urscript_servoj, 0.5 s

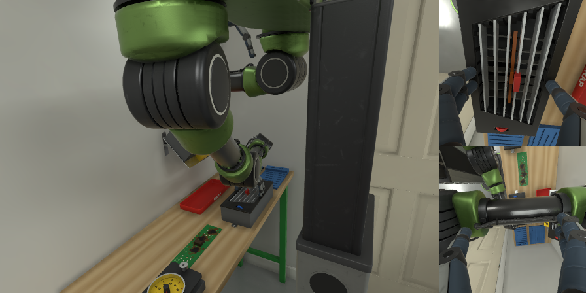R joints 2 80 130 1 111 -1, 252 -227 1514, 0 0 -100, 100 0 0, 126, tips 0 -75 146, 12 74 147, -12 74 147. L joints -77 43 47 -39 -82 -98, 290 -387 940, -1 -1 -100, 100 3 -1, 107, tips 0 61 146, 12 -62 146, -12 -62 146. Torso joints 709. Base. Camera -153 488 1471, 53 -79 -31, -84 -53 -7
servoj([0.0331, 1.3880, 2.2665, 0.0224, 1.9307, -0.0172]) # right
rq_move(0) # right
set_thumb([0.000, -0.075, 0.146]) # right
set_index([0.012, 0.074, 0.147]) # right
set_middle([-0.012, 0.074, 0.147]) # right
servoj([-1.3432, 0.7515, 0.8140, -0.6781, -1.4386, -1.7145]) # left
rq_move(40) # left
set_thumb([0.000, 0.061, 0.146]) # left
set_index([0.012, -0.062, 0.146]) # left
set_middle([-0.012, -0.062, 0.146]) # left
set_torso([0.709])
set_base([0.000, 0.000, 0.0000])

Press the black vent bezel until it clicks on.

servoj([0.0399, 1.3895, 2.2601, 0.0266, 1.9346, -0.0218]) # right
servoj([-1.3500, 0.7494, 0.8023, -0.6939, -1.4374, -1.6960]) # left
rq_move(70) # left
set_thumb([0.000, 0.060, 0.146]) # left
set_index([0.012, -0.059, 0.147]) # left
set_middle([-0.012, -0.060, 0.147]) # left
set_torso([0.707])
set_base([0.000, 0.000, -0.0002])
